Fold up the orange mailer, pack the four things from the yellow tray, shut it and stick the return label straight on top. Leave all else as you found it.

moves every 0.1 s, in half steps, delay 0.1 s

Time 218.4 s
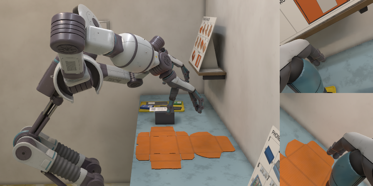C514 R544609604499600500598501521119t521487652i530630654m506630655e436515527 L549602730499600500402499478119t521513652i530370654m506370654e484611811

hold
B499499500
B495496499
B490491499
B484486498
B479482498
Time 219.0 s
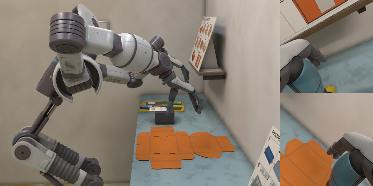C514 R542609603499600500598501521119t521487652i530630654m506630655e434515525 L548602729499600500402499479119t521513652i530370654m506370654e482611809

B475478497
B471474497
B467471496
B463468496
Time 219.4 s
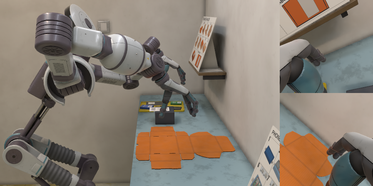C514 R534609591499600500598501520119t521487652i530630654m506630655e425515514 L540602717499600500402499479119t521513652i530370654m506370654e476611797

B460466496
B458464495
B456462495
B455461495
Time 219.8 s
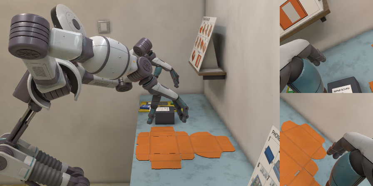C514 R520609572499600500598501519119t521487652i530630654m506630655e411515497 L528602698499600500402499481119t521513652i530370654m506370654e464611779

B454460495
B454460495
B455460495
B456462495
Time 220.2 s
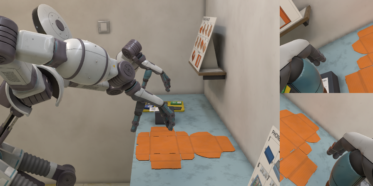C514 R503609550499600500598501517119t521487652i530630654m506630655e393515477 L513602676499600500402499482119t521513652i530370654m506370654e451611758

B458463495
B460465495
B463468496
B466471496
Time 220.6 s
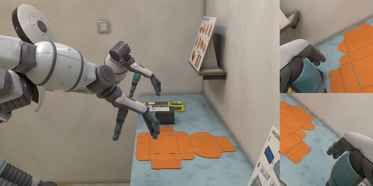C514 R487609529499600500599501516119t521487652i530630654m506630655e376515458 L499602655500600500401500483119t521513652i530370654m506370654e438611739

B470474497
B475478497
B480482498
B484486498
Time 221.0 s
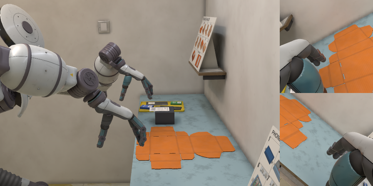C514 R475609515499600501599500515119t521487652i530630654m506630655e364515445 L488602640500600500401500484119t521513652i530370654m506370654e428611725

B489490499
B494495499
hold
hold
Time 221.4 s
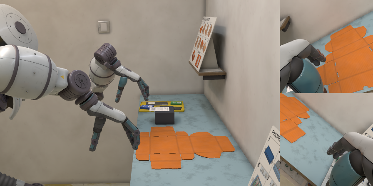C514 R471609509499600501599500515119t521487652i530630654m506630655e359515439 L484602634500600500401500485119t521514652i530370654m506370654e425611719

hold
hold
hold
hold
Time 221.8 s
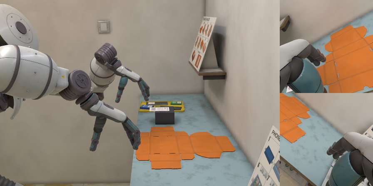C514 R471609510499600500599501515119t521487652i530630654m506630655e359515440 L485602635499600500401499485119t521513652i530370654m506370654e425611719

R500492500e499502496 L500492500e500492500
R500482500e498500489 L500482500e497482499
R500470500e497494488 L500470500e496472498
R498462501e498486489 L497460499e495466496
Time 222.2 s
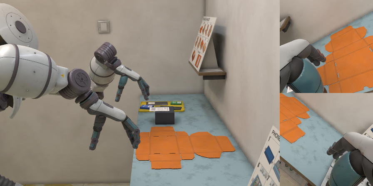C514 R471607509499600500599501515119t521487652i530630654m506630655e358515439 L484600635499600500401500485119t521513652i530370654m506370654e425609719

R500452500e496480491 L500452500e498460494
R500446500e493476490 L500446500e500458493
R500452500e496478491 L500452500e498460494
R500458500e499478491 L500458500e497462495
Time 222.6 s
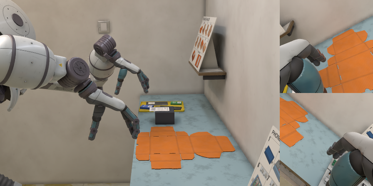C514 R471598509499600500599501515119t521487652i530630654m506630655e357511437 L484590635500600500401500485119t521513652i530370654m506370654e424601718

R502462499e500476493 L500464500502500499500e493466497
R502460499499500498500e500474493 L500460500e495464496
R500456500e499474491 L500456500e495460496
R498454501e499474491 L500452500e495458496
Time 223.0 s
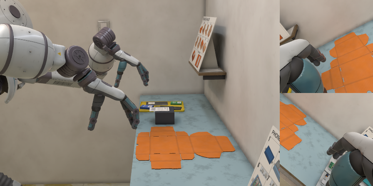C514 R471589509500600500599500515119t521487652i530630654m506630655e357506435 L484582635500600501401500485119t521513652i530370654m506370654e424593717

R500454500e500472493 L500452500e495458496
R500456500e500472493 L500456500e495458496
R501456502e500474493 L500456500e495460496
R501458502502500499500e500476493 L500458500e495462496
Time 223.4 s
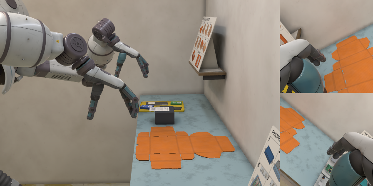C514 R471580509500600500599500515119t521487652i530630654m506630655e357500433 L484572635500600501401500485119t521513652i530370654m506370654e423584716

R500456500e500474493 L500456500499500498500e494462495
R499456498e502474492 L500454500e494462495
R500452500e502474492 L500452500e494460492
R500456500e504476492 L500456500e494460492
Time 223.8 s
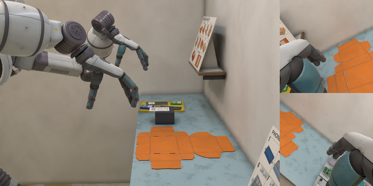C514 R471570509501600501599499515119t521487652i530630654m506630655e357495432 L484563635501600500401501485119t521513652i530370654m506370654e422576715

R500456500e503478491 L500458500e492462491
R500460500e505480489 L500460500e489462491
R500456500e505482489 L499456498e489462488
R500460500e508486490 L500460500e487464487
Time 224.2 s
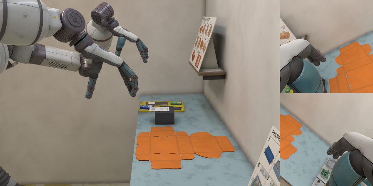C514 R471561509501600501599499515119t521487652i530630654m506630655e358490430 L484554635501600500401501485119t521513652i530370654m506370654e420569713

R500470500e511492488 L500472500e482470491
R502484499499500503500e512502489 L502486499501500502500e482482491
Re510510493 L503500501499500503500e490500490
R501504502 L503506501e497510492
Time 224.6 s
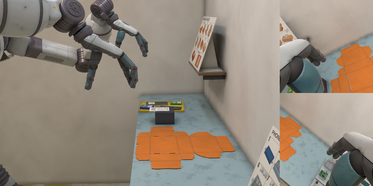C514 R471555509500600501599500515119t521487652i530630654m506630655e359489428 L484547635500600500401500485119t521513652i530370654m506370654e417562711

hold
hold
hold
hold
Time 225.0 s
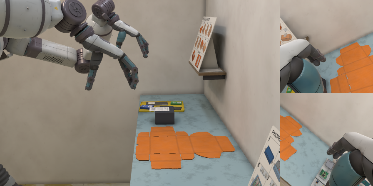C514 R471556510499600500599501515119t521487652i530630654m506630655e360490427 L485548635499600500401499485119t521513652i530370654m506370654e416564710

Lt511494502i500495498m500498500
Lt549464500i502486494m500486498
Lt572427482i505468481m500467491
Lt557400456i507459470m500457483
